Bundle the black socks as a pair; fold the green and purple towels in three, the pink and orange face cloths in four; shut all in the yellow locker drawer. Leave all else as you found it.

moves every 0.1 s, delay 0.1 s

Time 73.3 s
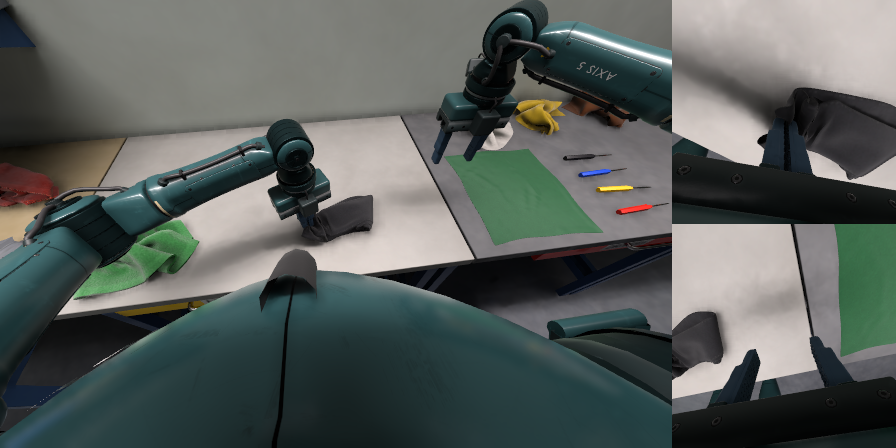C555 R562587352500600500599500512060e614538298 L485615331502600501586498550003e417569296 E492555

R517497498500504500500 L514483506499502501500
R517498497500504500500 L514484506499502501500
R516499497500504500500 L515485506499503502500
R516500497500504500500 L516486506499503502500
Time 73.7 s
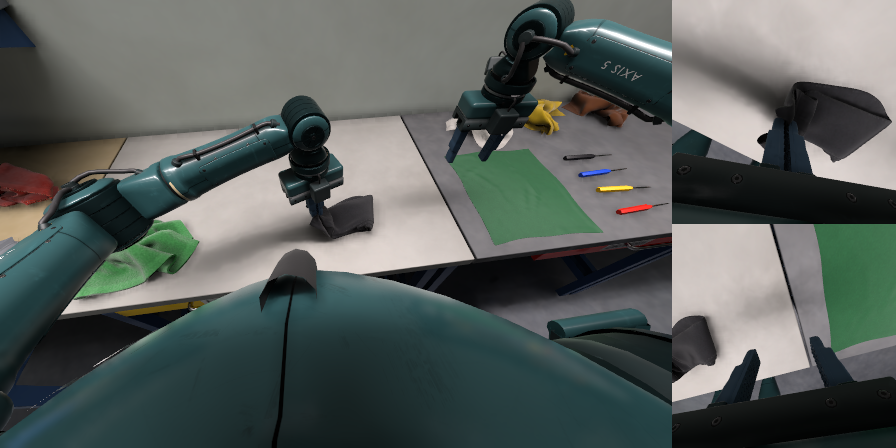C555 R569585351500600500600500506060e618538294 L490608333500600500588500548003e424565300 E492555

R516500498500504500500 L517487507499503502500e519483510
R516500497500505500500 L518488508499503502500e521476512
R514500497500505500500 L519490508499503503500e522479509
R510500498500505499500 L519493507499503503500
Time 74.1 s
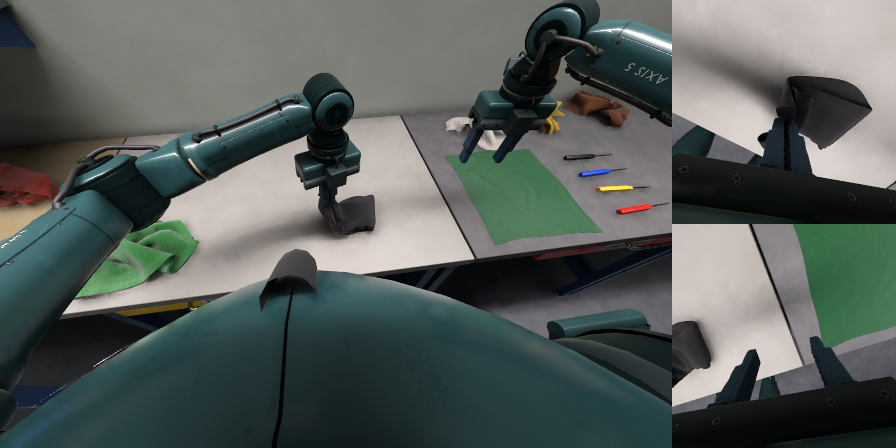C555 R575585350500600500600500500060e621538290 L497602336497600499590503544003e432558304 E492555

R505500499 L519498507499502502500
R502500500500501500500 L519503508499502502500
L520507509499502503500
L520509508499502503500
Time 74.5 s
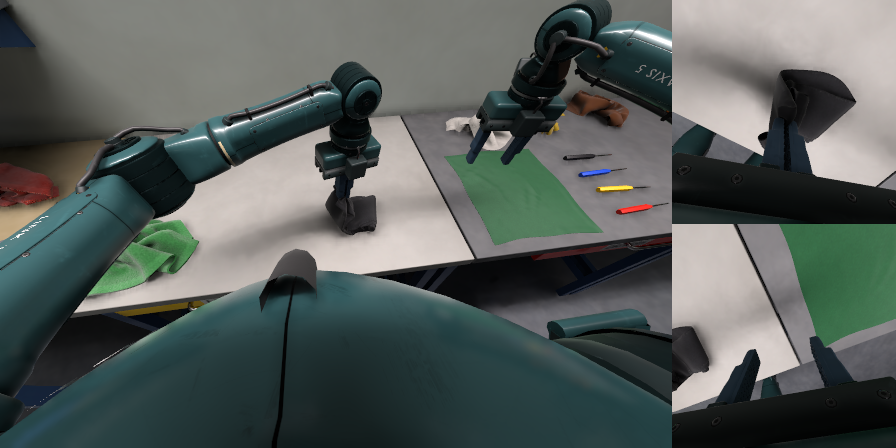C555 R578585350500600500600500495060e622538289 L505601340493600497591507541003e443554306 E492555

R500501500 L518512507499502502500
L516513507499502502500
L514515506499501502500
L513517505500500502500
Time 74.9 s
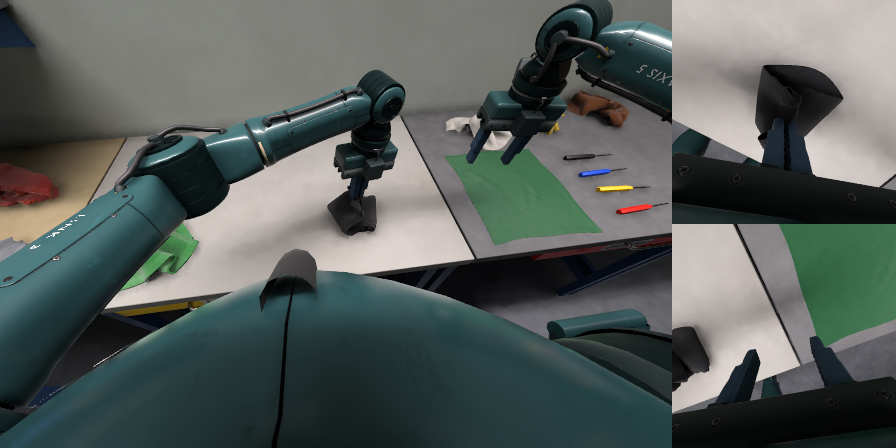C555 R578585350500600500600500495060e622538288 L513605343489599495592512538003e455554305 E492555

L510520504500500502500
L509520504500500502500
L505513502
L502505501
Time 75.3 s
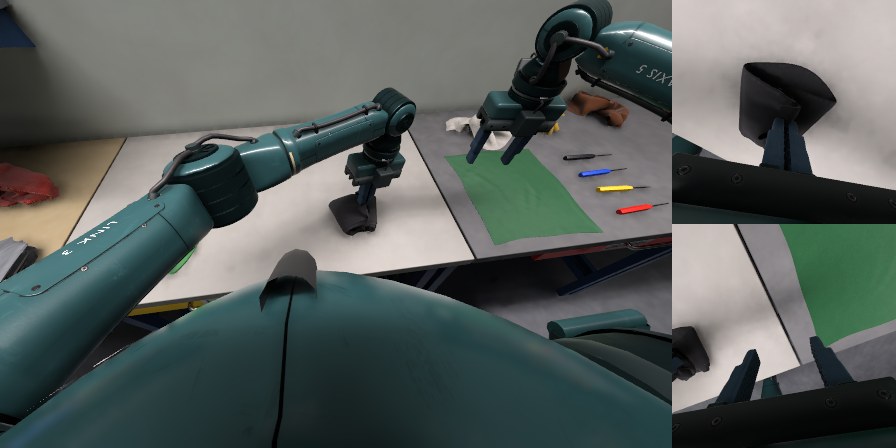C555 R578585350500600500600500495060e622538288 L517613345486599495591515538003e464555303 E492555

hold
hold
hold
hold
hold
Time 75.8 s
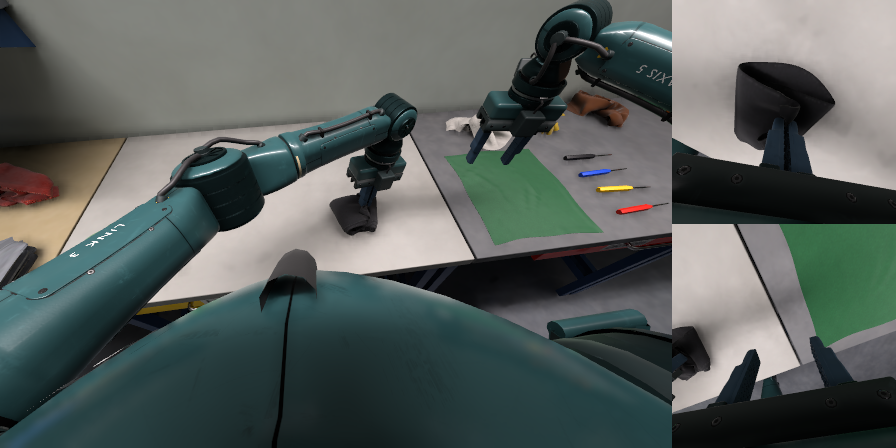C555 R578585350500600500600500495060e622538288 L518614345486599495591515538003e465556302 E492555

L503501500
L505502501499500500500
L506503501e509493498
L505503502e507488500
Le503490500
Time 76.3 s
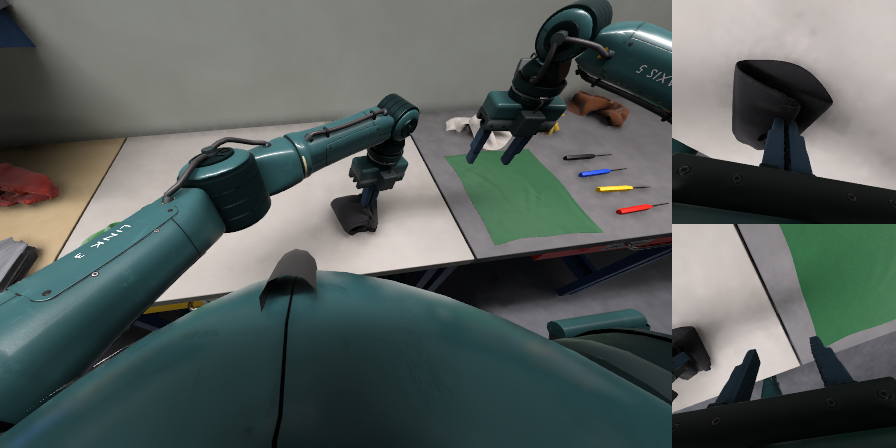C555 R578585350500600500600500495060e622538288 L519615345486599494591515538003e468555302 E492555

L502500500500500499500
hold
hold
R500500500
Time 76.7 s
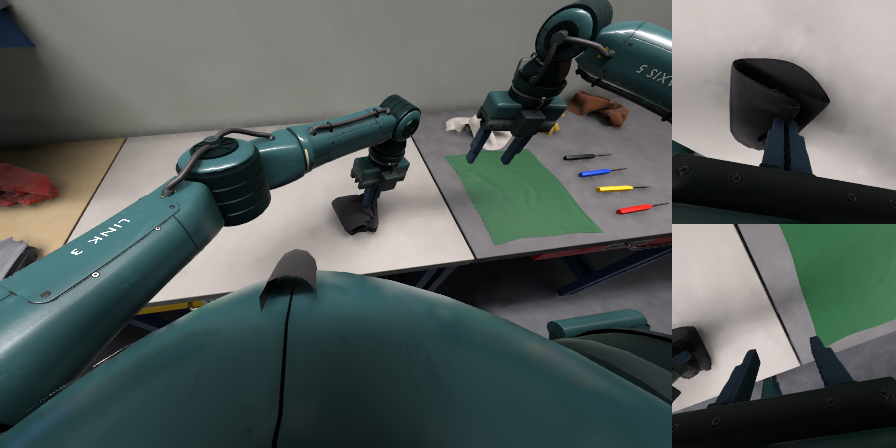C555 R578585350500600500600500495060e622538289 L520615345487599494591514538003e469552302 E492555

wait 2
L500501501500500500510
L501501501501501499506
L501502500
L501502500500500499504
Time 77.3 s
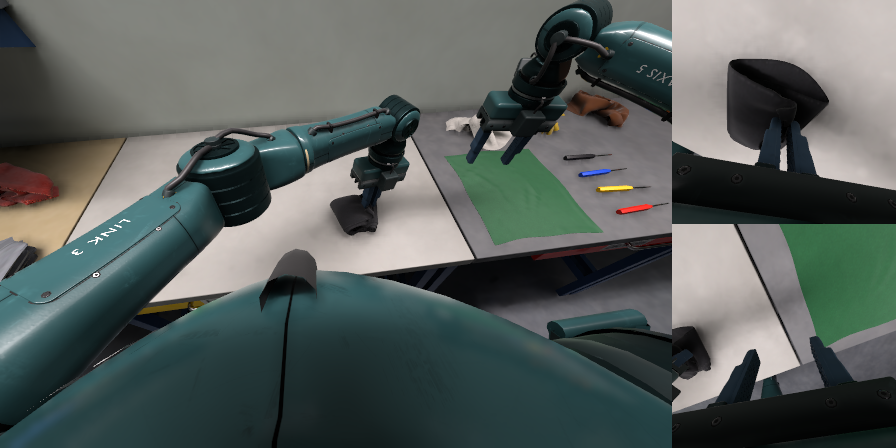C555 R578585350500600500600500495060e622538288 L520616346488599495592514538009e469552302 E492555

hold
L502501501500500499505
L502501501
L502501501501500500504
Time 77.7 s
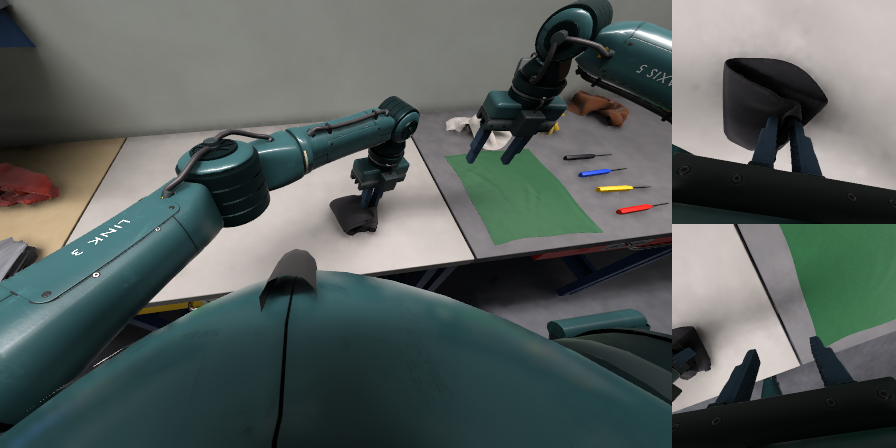C555 R578585350500600500600500495060e622538288 L521616346489599495592512538017e468553302 E492555

L502500501501500500500
L502500501501500499504
Le499496502
L501501501
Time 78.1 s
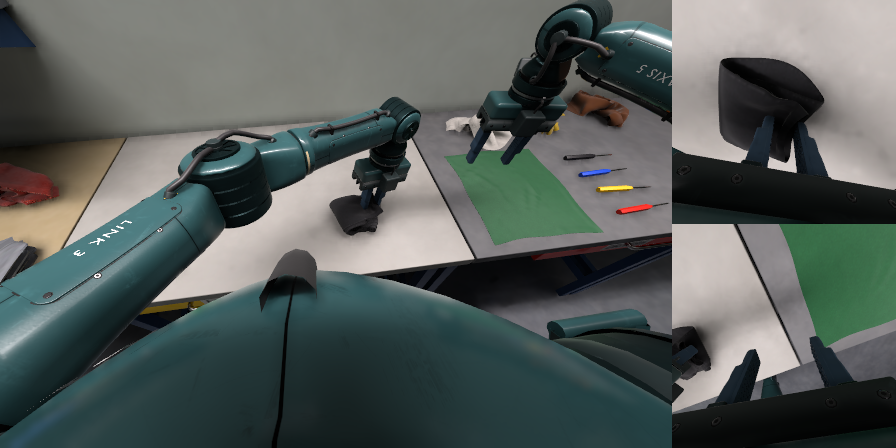C555 R578585350500600500600500495060e622538289 L522616346489599496592511538025e469553302 E492555

hold
L502500500500500499500
L501500500
hold
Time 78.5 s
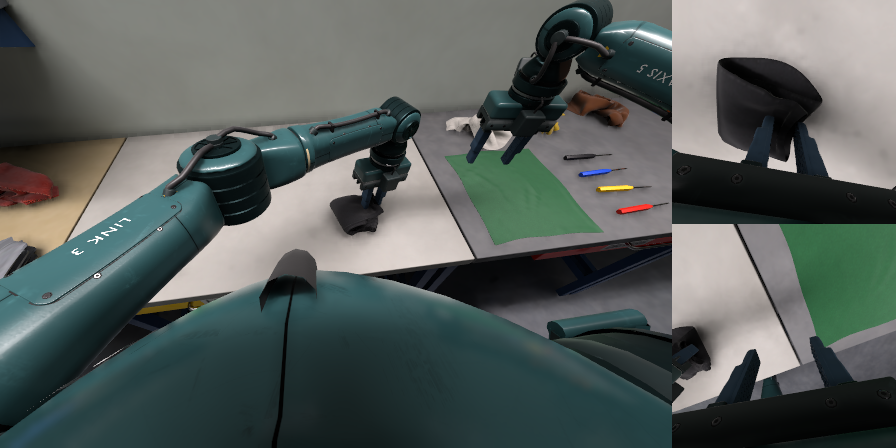C555 R578585350500600500600500495060e622538288 L522616347490599496592510538025e469552302 E492555

hold
hold
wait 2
L500491500501500498503
L501482501502500495505
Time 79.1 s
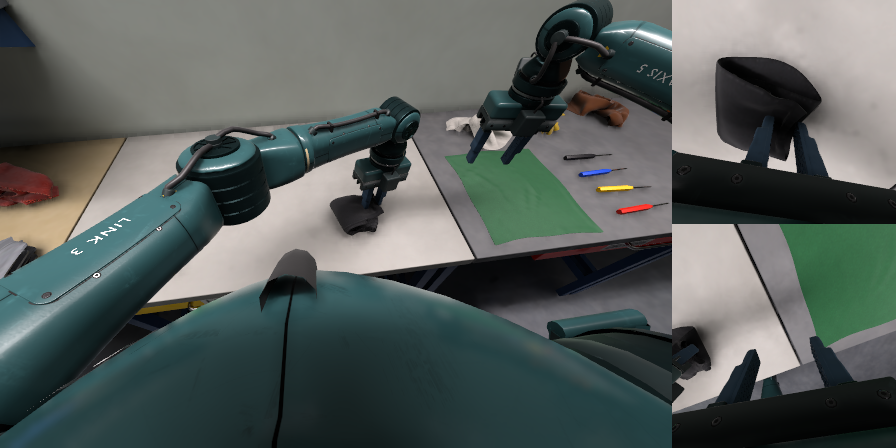C555 R578585350500600500600500495060e622538288 L522616346491600496592510538025e469552302 E492555

L501476502503500494500
L500475502502500495503
L496472501501501496500
L489470499501503497505
